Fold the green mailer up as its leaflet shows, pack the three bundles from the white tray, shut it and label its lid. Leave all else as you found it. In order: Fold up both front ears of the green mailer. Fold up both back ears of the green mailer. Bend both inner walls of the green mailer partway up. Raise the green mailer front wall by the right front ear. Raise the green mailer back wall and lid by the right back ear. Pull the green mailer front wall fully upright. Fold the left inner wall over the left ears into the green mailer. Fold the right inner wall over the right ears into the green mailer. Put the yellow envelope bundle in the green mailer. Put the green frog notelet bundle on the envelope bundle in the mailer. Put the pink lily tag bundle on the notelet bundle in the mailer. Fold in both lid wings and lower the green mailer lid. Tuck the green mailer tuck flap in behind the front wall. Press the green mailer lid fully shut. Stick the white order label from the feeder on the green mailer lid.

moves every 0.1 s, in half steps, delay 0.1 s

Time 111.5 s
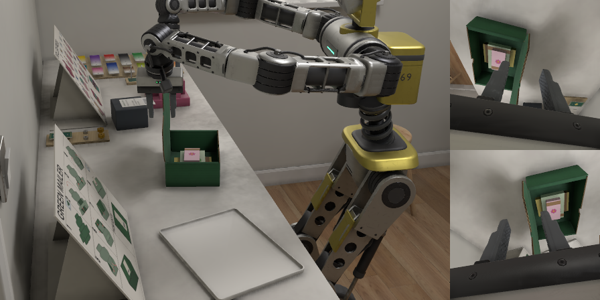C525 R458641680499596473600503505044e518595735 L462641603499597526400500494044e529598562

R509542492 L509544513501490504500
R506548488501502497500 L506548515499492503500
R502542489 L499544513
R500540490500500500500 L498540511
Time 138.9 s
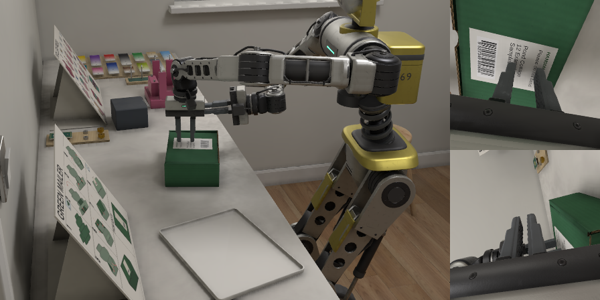C525 R485662678401513502513599500010e548655749 L477678648500600500400500496028e521605593

R496498505500500500540 L549506500
R500500500 L522518500
L504522499
hold
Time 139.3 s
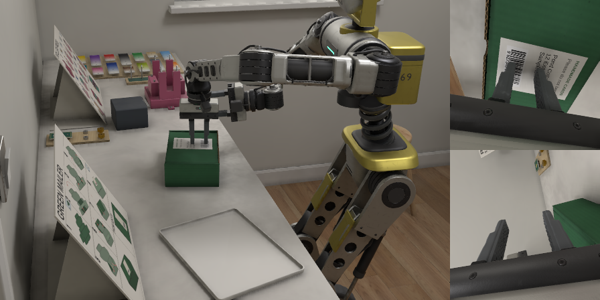C525 R484662679401513502513599500050e549655750 L483680648500600500400500496028e521604590

L501488497
L502450492
L506426474500500500532
L511430449500500500500e513450445
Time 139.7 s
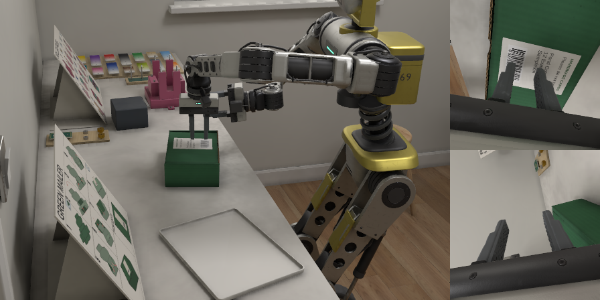C525 R484662679401513502513599500050e549655750 L484673646500600500400500496029e521602588

L515444429e518454431
L516452421
L518456420
L518456420
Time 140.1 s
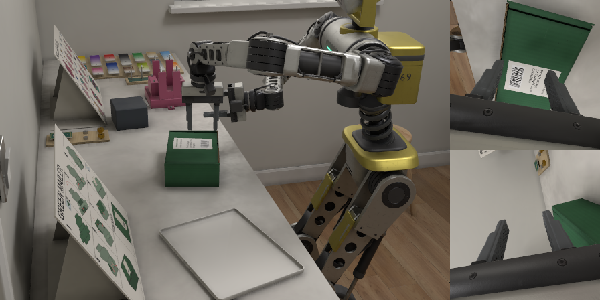C525 R484662679401513502513599500050e549655750 L487661631500600500400500496060e525592574

L514466439
L507486471
L501498494
hold
